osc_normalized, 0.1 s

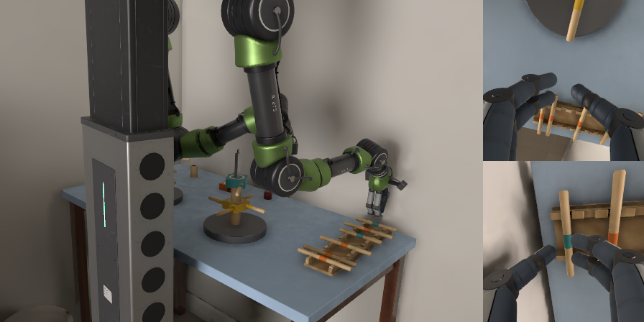R 621 -246 75, 20 3 -98, -97 -15 -21, 15, tips 0 -17 145, 12 16 147, -12 16 146. L 306 -107 177, -6 -2 -100, 96 27 -6, 16, tips 0 17 146, 12 -16 146, -12 -16 146. Base. Camera -593 -967 582, 63 73 -26, 76 -65 4

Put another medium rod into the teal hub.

[0.004, 0.000, -0.025, 0.000, 0.000, 0.000, 0.75, 0.000, 0.000, 0.000, 0.000, 0.000, 0.000, 0.000, 0.000, 0.000, 0.000, 0.000, 0.000, 0.000, 0.000, 0.000, 0.74, 0.000, 0.000, 0.000, 0.000, 0.000, 0.000, 0.000, 0.000, 0.000, 0.000, 0.000, 0.000]
